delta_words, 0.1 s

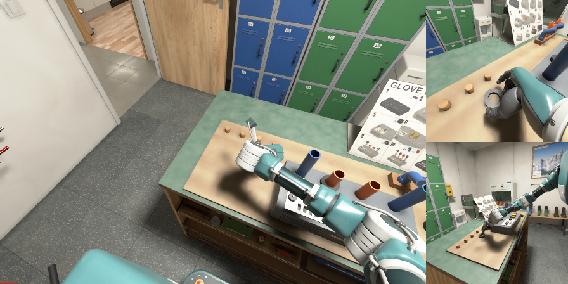R 199 612 430, -5 85 53, 99 0 10, 45, tips 15 6 124, 15 87 126, 6 43 74, -10 40 66, -22 39 60. Base. Camera 663, 0 79 62, 100 0 0

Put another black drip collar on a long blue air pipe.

R left 1 down 18 away 1 ccw 1 open 1t500501500i500499500m500500500r500500500l500500500 B500500500
